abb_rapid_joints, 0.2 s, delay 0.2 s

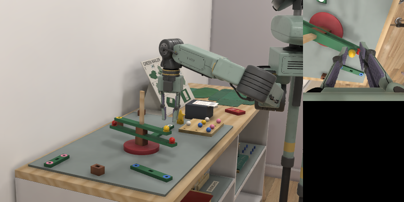R joints -77 106 70 119 66 99 54, 599 90 161, 0 0 -100, -98 19 0, 29. Torso joints 608. Base. Camera 542 1618 585, 8 -97 -24, -100 -9 2
MoveAbsJ [-77.1,105.6,69.7,119.4,66.1,99.1,54.0], vmax, fine, tool0;
g_MoveTo 29.3;
Set_torso [608.3];
Set_base [0.0,0.0,0.0];

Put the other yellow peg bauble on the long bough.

MoveAbsJ [-69.0,108.3,68.6,127.6,62.3,94.9,42.3], vmax, fine, tool0;
g_MoveTo 33.3;
Set_base [-0.1,0.2,0.0];
